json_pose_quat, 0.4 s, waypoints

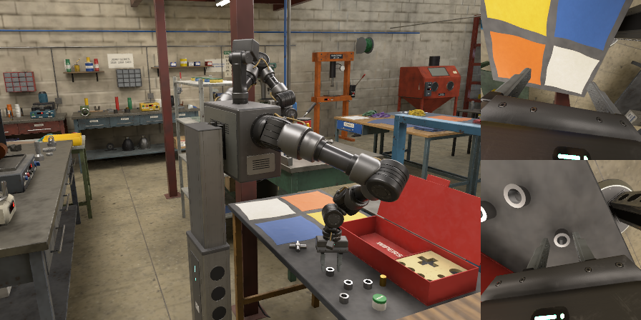R 244 -348 31, 0 -1 -100, -88 48 0, 46. L 421 240 321, 0 0 -100, -100 6 0, 110. Base. Camera -575 -1353 773, 40 88 -25, 91 -42 -3
{"right": {"position": [0.244, -0.348, 0.031], "rotation": [0.002, 0.509, -0.861, 0.002], "gripper": 0.046}, "left": {"position": [0.421, 0.240, 0.321], "rotation": [0.001, 0.687, -0.727, 0.001], "gripper": 0.110}, "base": [0.000, 0.000, 0.000]}

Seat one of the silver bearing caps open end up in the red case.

{"right": {"position": [0.244, -0.348, 0.025], "rotation": [0.000, 0.513, -0.858, 0.000]}}
